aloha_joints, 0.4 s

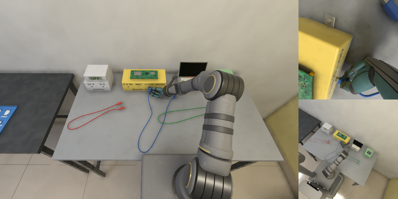R joints 17 54 19 95 66 34 54, 572 151 38, 45 89 -7, -8 -4 -100, 3, tips 12 30 105, 18 45 106, 5 47 106. Torso joints 525. Base. Head 0 54. Camera 13 159 708, 59 0 -81, 0 -100 0
[0.291, 0.949, 0.339, 1.655, 1.148, 0.594, 0.951, 0.04, 0.012, 0.030, 0.105, 0.018, 0.045, 0.106, 0.005, 0.047, 0.106, 0.525, 0.000, 0.000, 0.000, 0.000, 0.943]

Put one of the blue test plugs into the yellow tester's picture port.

[0.278, 0.959, 0.338, 1.627, 1.157, 0.578, 0.969, 0.00, 0.019, 0.067, 0.083, 0.015, 0.017, 0.090, 0.004, 0.033, 0.099, 0.525, 0.000, 0.000, 0.000, 0.000, 0.943]
